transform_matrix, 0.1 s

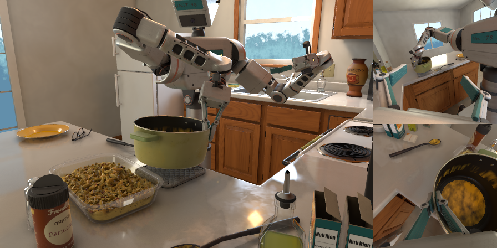R 496 -508 133, 26 -59 -76, -71 -65 26, 7. L 466 67 315, -39 -92 -7, -85 39 -36, 144. Camera 1047 -1229 412, -64 72 -26, 75 66 -1
right matrix: 0.648 -0.714 0.264 0.496 -0.476 -0.651 -0.592 -0.508 0.595 0.257 -0.762 0.133; gripper: 0.007
left matrix: -0.361 -0.848 -0.387 0.466 0.081 0.385 -0.919 0.067 0.929 -0.363 -0.070 0.315; gripper: 0.144

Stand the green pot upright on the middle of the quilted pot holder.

right matrix: 0.641 -0.728 0.241 0.494 -0.508 -0.638 -0.579 -0.505 0.575 0.249 -0.779 0.119; gripper: 0.000
left matrix: -0.361 -0.848 -0.387 0.466 0.082 0.385 -0.919 0.068 0.929 -0.363 -0.070 0.315
